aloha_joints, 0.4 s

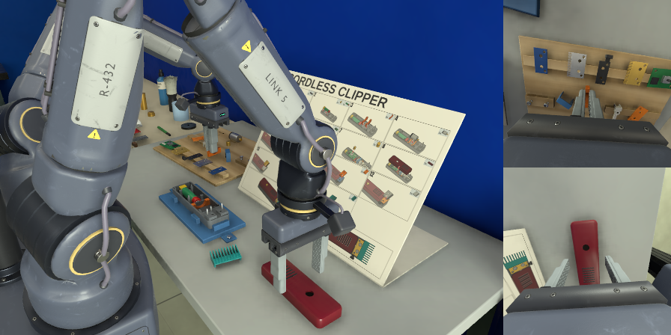R joints -14 18 -31 124 -17 37 89, 349 -298 40, 0 0 -100, -100 2 0, 68. L joints 25 40 34 96 -49 61 41, 492 233 40, 0 0 -100, -16 99 0, 7. Torso joints 533. Base. Camera 17 -665 469, 50 74 -44, 82 -57 -3
[0.435, 0.700, 0.594, 1.677, -0.852, 1.066, 0.715, 0.06, -0.237, 0.311, -0.547, 2.157, -0.301, 0.637, 1.545, 0.62, 0.533, 0.000, 0.000, 0.000]

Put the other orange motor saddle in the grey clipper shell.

[0.407, 0.578, 0.677, 1.694, -0.766, 1.174, 0.723, 0.00, -0.236, 0.312, -0.547, 2.157, -0.300, 0.635, 1.544, 0.62, 0.533, 0.000, 0.000, 0.000]
